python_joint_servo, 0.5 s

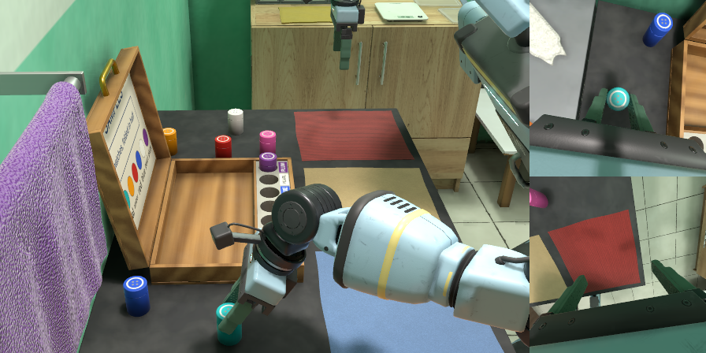R joints 22 118 22 118 118 -84 35, 412 -384 173, 0 0 -100, 0 -100 0, 110. L joints 122 56 -89 95 -109 65 -141, 657 331 52, 50 -4 -87, -7 -100 1, 36. Torso joints 288. Base. Camera 623 975 680, -2 -85 -53, -100 2 0
right.servo_j([0.392, 2.065, 0.381, 2.067, 2.059, -1.460, 0.616])
right.gripper.move(0.110)
left.servo_j([2.136, 0.972, -1.552, 1.655, -1.908, 1.135, -2.459])
left.gripper.move(0.036)
torso.move(0.288)
base.move(0.000, 0.000, 0.000)

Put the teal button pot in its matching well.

left.servo_j([2.153, 0.972, -1.542, 1.655, -1.894, 1.157, -2.467])
left.gripper.move(0.029)
